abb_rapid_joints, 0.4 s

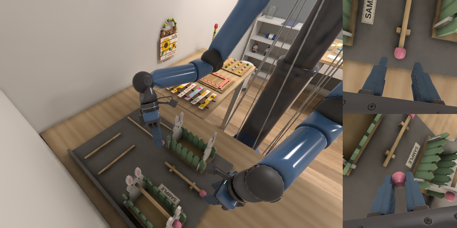R joints 13 27 69 37 -91 30, 626 -205 936, 20 57 -80, 59 58 56, 21. L joints -11 31 56 19 -83 103, 611 38 876, 2 -34 -94, -100 -6 0, 42. Torso joints 763. Base. Camera 869 56 1438, -53 -47 -70, -70 72 5
T_ROB_R: MoveAbsJ [13.1,26.7,69.0,37.0,-90.9,30.1], vmax, fine, tool0;
T_ROB_R: g_MoveTo 21.4;
T_ROB_L: MoveAbsJ [-11.0,31.3,56.3,19.3,-82.9,102.9], vmax, fine, tool0;
T_ROB_L: g_MoveTo 42.2;
Set_torso [762.9];
Set_base [0.0,0.0,0.0];

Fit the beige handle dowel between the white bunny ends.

T_ROB_R: MoveAbsJ [29.4,25.6,56.8,58.9,-100.8,22.4], vmax, fine, tool0;
T_ROB_R: g_MoveTo 0.0;
T_ROB_L: MoveAbsJ [-10.9,31.2,56.5,19.3,-82.9,102.8], vmax, fine, tool0;
Set_base [0.0,0.1,0.0];
